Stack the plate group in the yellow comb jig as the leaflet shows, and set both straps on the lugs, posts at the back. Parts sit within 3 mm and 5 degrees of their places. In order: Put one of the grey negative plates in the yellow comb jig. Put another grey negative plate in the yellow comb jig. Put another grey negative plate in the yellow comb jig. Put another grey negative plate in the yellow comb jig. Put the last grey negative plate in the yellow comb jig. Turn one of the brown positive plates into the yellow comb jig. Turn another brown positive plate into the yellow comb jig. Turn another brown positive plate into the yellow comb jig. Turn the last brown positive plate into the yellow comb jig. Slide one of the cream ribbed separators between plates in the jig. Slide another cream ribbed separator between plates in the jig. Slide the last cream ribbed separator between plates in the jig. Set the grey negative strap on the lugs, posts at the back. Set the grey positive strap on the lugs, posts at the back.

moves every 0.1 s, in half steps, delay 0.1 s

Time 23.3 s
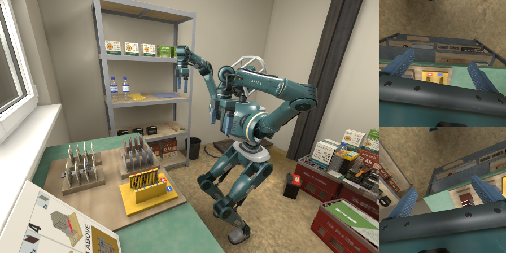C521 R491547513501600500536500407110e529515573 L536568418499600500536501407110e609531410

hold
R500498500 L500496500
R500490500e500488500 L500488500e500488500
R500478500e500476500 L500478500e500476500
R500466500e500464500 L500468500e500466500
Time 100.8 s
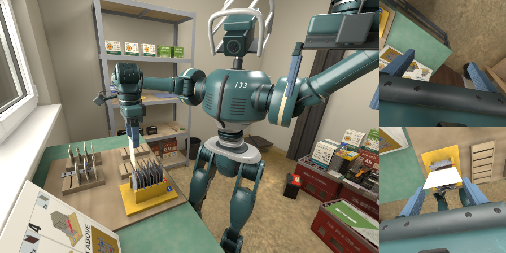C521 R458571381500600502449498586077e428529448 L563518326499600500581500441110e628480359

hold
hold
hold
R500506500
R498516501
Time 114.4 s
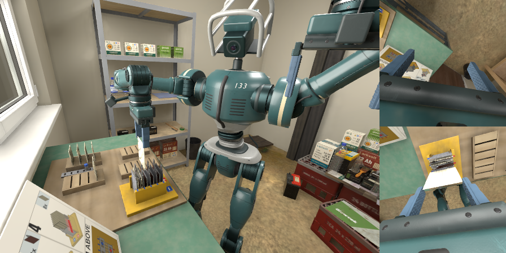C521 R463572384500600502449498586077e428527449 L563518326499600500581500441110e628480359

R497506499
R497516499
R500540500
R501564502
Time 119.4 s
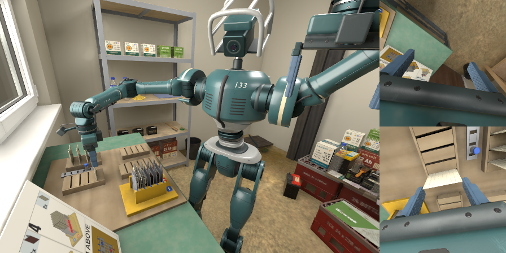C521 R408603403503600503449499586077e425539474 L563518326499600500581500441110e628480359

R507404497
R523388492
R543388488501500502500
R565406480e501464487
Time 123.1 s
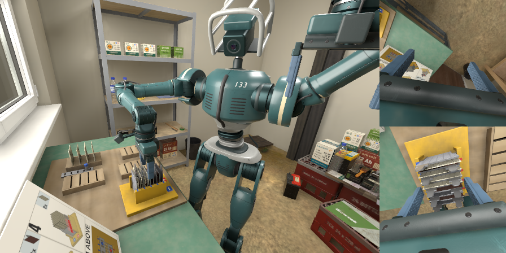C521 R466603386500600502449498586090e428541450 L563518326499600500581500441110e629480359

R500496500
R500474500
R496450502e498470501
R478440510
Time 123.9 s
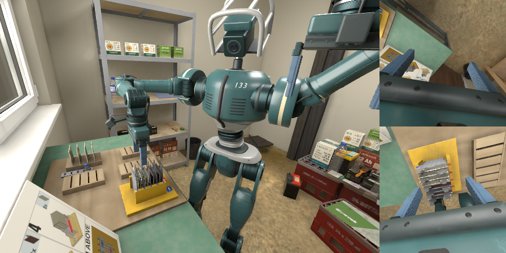C521 R453589391500600502449499586090e425534462 L563518326499600500581501441110e628480359

R377496552
R377502552502500499500
R377502552
R376500551e502496545
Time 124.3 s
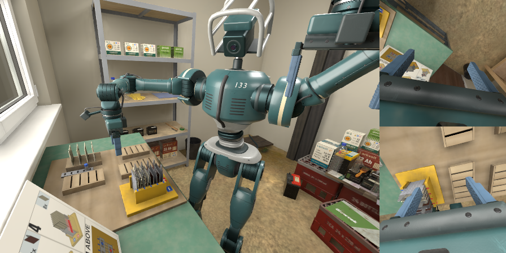C521 R427589402502600503449499586090e425535477 L563518326499600500581501441110e629480359

R376498551500500500500e503494531
R376500551e502498519
R377502552502500499500e501500506
R376502551e499500492
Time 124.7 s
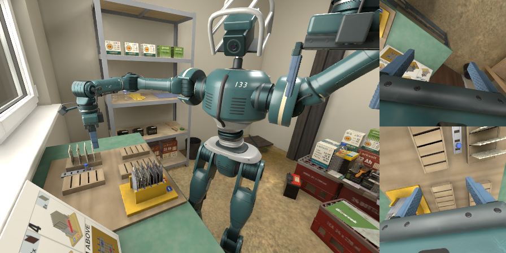C521 R401588413503600503449499586090e426534482 L563518326499600500581501441110e629480359

R378504550e496500480
R383516547e494504466
R396532542500500500500e494508452
R429556527
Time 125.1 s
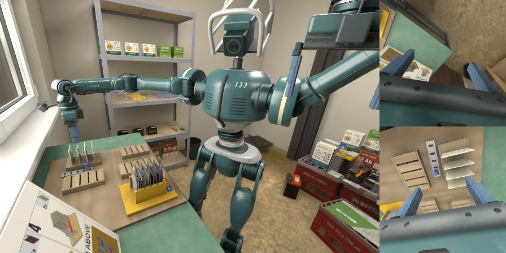C521 R376591423504600503449500586090e425535475 L563518326499600500581501441110e629480359

R462570513
R486568502
R497554499501500502500
R501530497
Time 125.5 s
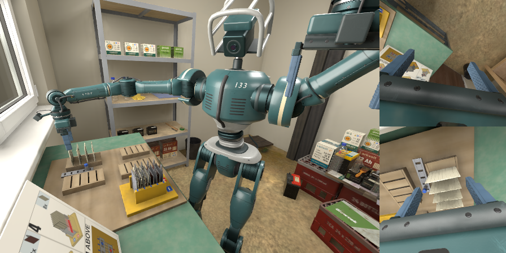C521 R369604426504600503449500586090e425540470 L563518326499600500581500441110e628480359

hold
hold
R500500500
R500500500500500500460
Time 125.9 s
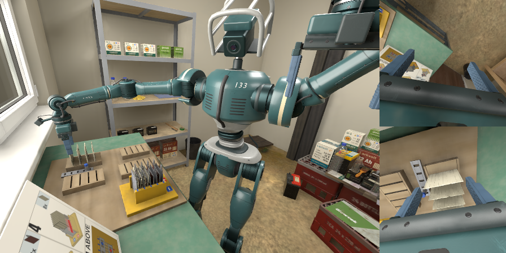C521 R369606426504600503449499586090e425541470 L563518326499600500581500441110e628480359

R500500500500500500460
R500500500500500500460
R500500500500500500460
R500500500500500500490
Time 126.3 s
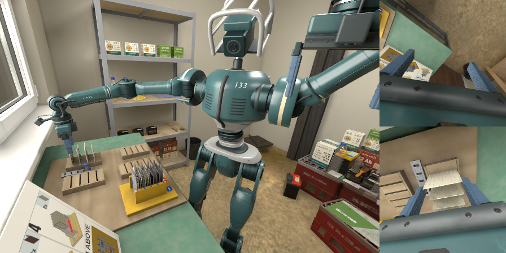C521 R369606426504600503449499586077e425541470 L563518326499600500581500441110e628480359

R500500500500500500490
R500496500500500500490
R500472500
R500442500
R500410500
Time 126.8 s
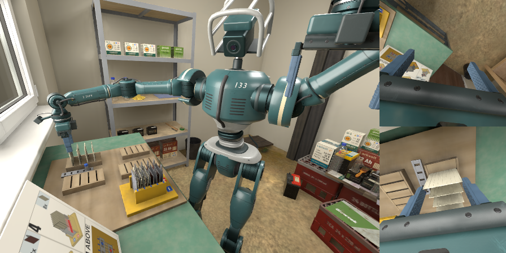C521 R369600426504600503449499586077e425538471 L563518326499600500581500441110e628480359

R504392498
R516398493
R537418486
R573444472
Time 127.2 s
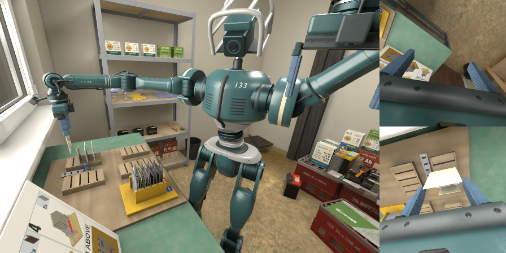C521 R372580424504600503449499586077e425531474 L563518326499600500581500441110e628480359

R606464458500500500500
R623478452
R627486450500500500500
R629492450e501496508
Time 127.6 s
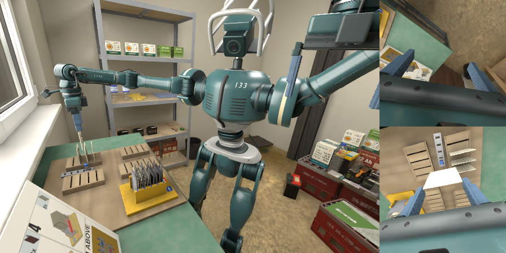C521 R396574415502600503449498586077e426530481 L563518326499600500581500441110e628480359

R629492450499500498500e500490496
R629492450497500499500
R629492450
R628492448
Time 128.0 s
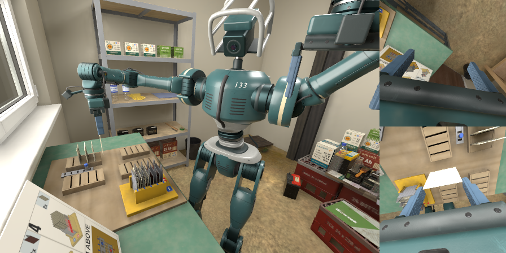C521 R423572405501600502449498586077e426529478 L563518326499600500581500441110e628480359

R630492447500500500500
R630492447
R628492448e505482421
R621496453e510480419
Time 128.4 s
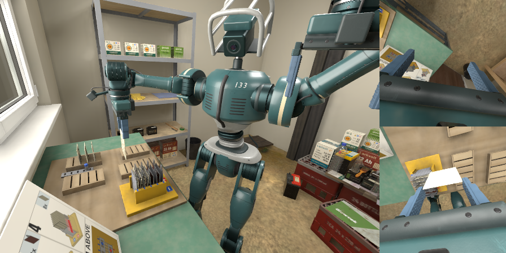C521 R450570394500600503449498586077e426526464 L563518326499600500581500441110e628480359

R609500459
R582506468
R554512478497500499500
R526510489
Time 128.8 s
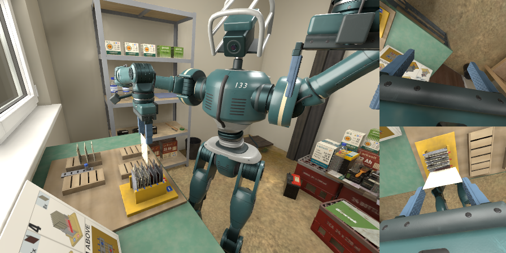C521 R468571388500600502449498586077e428524450 L563518326499600500581500441110e628480359

hold
hold
hold
R500506500
R500516500
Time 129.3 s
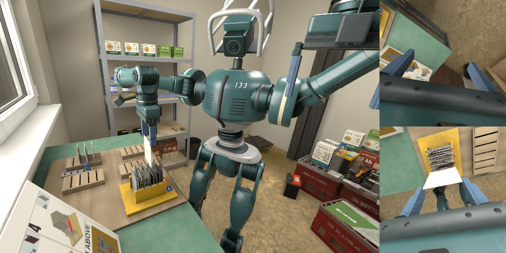C521 R468572387500600502449499586077e428525450 L563518326499600500581500441110e628480359

R500542500
R500564500
R500572500
R500566500
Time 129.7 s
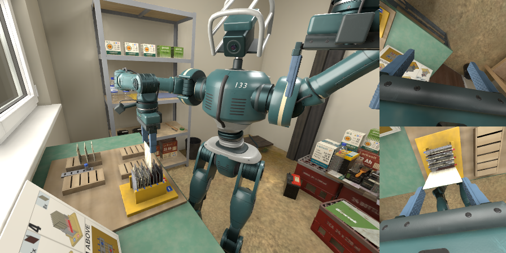C521 R468582387500600502449499586077e428530450 L563518326499600500581500441110e628480359

R500556500
R500548500
R498552501
R500558500
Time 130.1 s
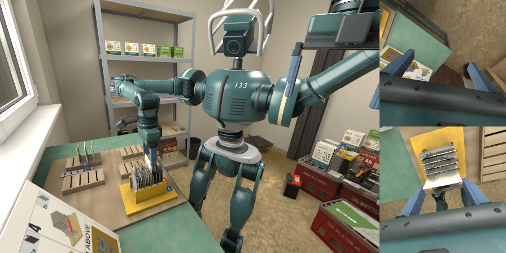C521 R469593387500600502449499586077e428536450 L563518326499600500581501441110e628480359

R500550500
R500534500
R500518500
hold
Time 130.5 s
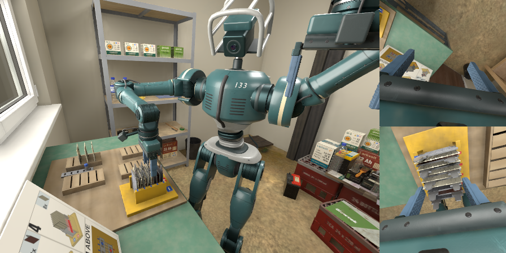C521 R468603388500600502449499586077e428540450 L563518326499600500581501441110e628480359

hold
hold
R500502500500500500513
hold
hold
